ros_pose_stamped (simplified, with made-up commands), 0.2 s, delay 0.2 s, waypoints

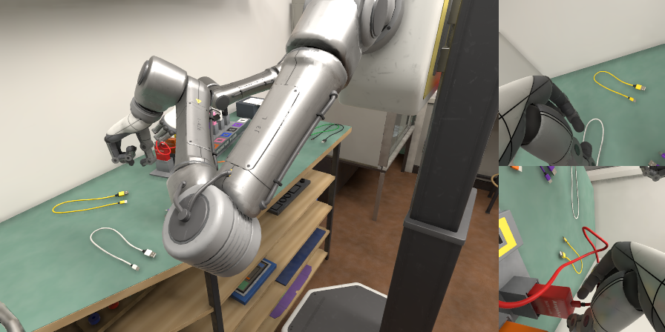R 713 161 940, 69 23 -68, -30 95 1, 11, tips 15 32 134, 16 72 136, 7 47 80, -11 43 71. L 486 401 1025, 3 -6 -100, -87 -49 0, 6, tips 17 -35 122, 18 -67 124, 7 -47 80, -11 -43 72. Base. Camera -137 770 1373, 54 -69 -48, -80 -60 -4
right_pose: {position: {x: 0.7133, y: 0.1607, z: 0.9401}, orientation: {x: -0.137, y: 0.907, z: 0.066, w: 0.393}}
right_gripper: {position: 0.0114}
right_thumb: {thumb_x: 0.0155, thumb_y: 0.0317, thumb_z: 0.1340}
right_index: {index_x: 0.0159, index_y: 0.0717, index_z: 0.1359}
right_middle: {middle_x: 0.0065, middle_y: 0.0469, middle_z: 0.0804}
right_ring: {ring_x: -0.0107, ring_y: 0.0434, ring_z: 0.0711}
left_pose: {position: {x: 0.4863, y: 0.4007, z: 1.0249}, orientation: {x: 0.861, y: -0.507, z: 0.028, w: 0.019}}
left_gripper: {position: 0.0061}
left_thumb: {thumb_x: 0.0170, thumb_y: -0.0347, thumb_z: 0.1224}
left_index: {index_x: 0.0182, index_y: -0.0670, index_z: 0.1235}
left_middle: {middle_x: 0.0069, middle_y: -0.0468, middle_z: 0.0805}
left_ring: {ring_x: -0.0107, ring_y: -0.0433, ring_z: 0.0718}
base: {forward: 0.0000, left: 0.0000, turn_left: 0.000}

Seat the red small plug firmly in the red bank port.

right_pose: {position: {x: 0.7093, y: 0.1590, z: 0.9433}, orientation: {x: -0.137, y: 0.907, z: 0.069, w: 0.392}}
right_gripper: {position: 0.0112}
right_thumb: {thumb_x: 0.0153, thumb_y: 0.0316, thumb_z: 0.1340}
right_index: {index_x: 0.0152, index_y: 0.0712, index_z: 0.1357}
right_middle: {middle_x: 0.0064, middle_y: 0.0466, middle_z: 0.0792}
right_ring: {ring_x: -0.0107, ring_y: 0.0434, ring_z: 0.0712}
left_pose: {position: {x: 0.4863, y: 0.4007, z: 1.0247}, orientation: {x: 0.860, y: -0.509, z: 0.028, w: 0.020}}
left_gripper: {position: 0.0063}
left_thumb: {thumb_x: 0.0172, thumb_y: -0.0342, thumb_z: 0.1217}
left_index: {index_x: 0.0179, index_y: -0.0672, index_z: 0.1235}
left_middle: {middle_x: 0.0071, middle_y: -0.0469, middle_z: 0.0802}
left_ring: {ring_x: -0.0107, ring_y: -0.0436, ring_z: 0.0715}
base: {forward: 0.0003, left: 0.0003, turn_left: 0.000}
